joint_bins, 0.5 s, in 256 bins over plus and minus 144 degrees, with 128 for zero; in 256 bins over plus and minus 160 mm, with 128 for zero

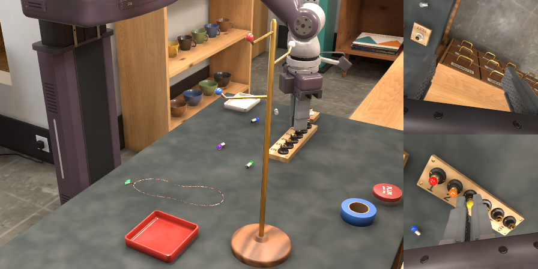R joints -9 79 3 46 0 51 143, 610 -107 46, 1 0 -100, 72 -69 1, 10. L joints -5 38 16 80 1 46 20, 528 150 202, 0 -1 -100, -28 96 -1, 94. Torso joints 775. Camera 945 -1073 526, -46 76 -45, 86 51 -1

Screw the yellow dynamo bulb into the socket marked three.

128 128 128 128 128 128 146 40 128 128 128 128 128 128 128 255 128
